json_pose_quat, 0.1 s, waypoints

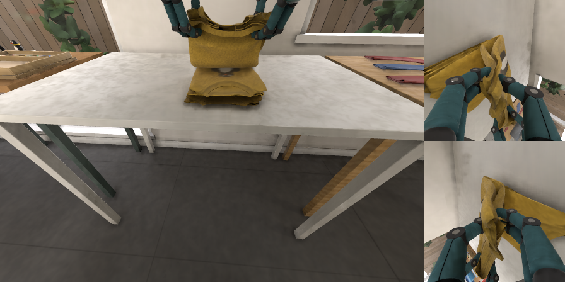R 640 -85 149, 61 24 -76, -70 -29 -66, 3, tips 0 -10 144, 12 9 146, -12 9 145. L 636 70 154, 61 -26 -75, 69 -30 66, 4, tips 0 10 143, 12 -11 145, -12 -10 145. Base. Head 3 42. Camera 185 5 185, 74 4 -67, 5 -100 0
{"right": {"position": [0.640, -0.085, 0.149], "rotation": [0.289, -0.777, 0.523, -0.197], "gripper": 0.003, "thumb": [0.000, -0.010, 0.144], "index": [0.012, 0.009, 0.146], "middle": [-0.012, 0.009, 0.145]}, "left": {"position": [0.636, 0.070, 0.154], "rotation": [0.295, 0.782, 0.513, 0.197], "gripper": 0.004, "thumb": [0.000, 0.010, 0.143], "index": [0.012, -0.011, 0.145], "middle": [-0.012, -0.010, 0.145]}, "base": [0.000, 0.000, 0.000], "head": [0.054, 0.734]}

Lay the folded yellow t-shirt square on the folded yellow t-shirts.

{"right": {"position": [0.635, -0.085, 0.144], "rotation": [0.270, -0.782, 0.530, -0.186], "gripper": 0.000, "thumb": [0.000, 0.011, 0.132], "index": [0.012, -0.008, 0.138], "middle": [-0.012, -0.006, 0.138]}, "left": {"position": [0.631, 0.069, 0.149], "rotation": [0.277, 0.791, 0.512, 0.186], "gripper": 0.000, "thumb": [0.000, -0.007, 0.133], "index": [0.012, 0.004, 0.139], "middle": [-0.012, 0.004, 0.138]}}
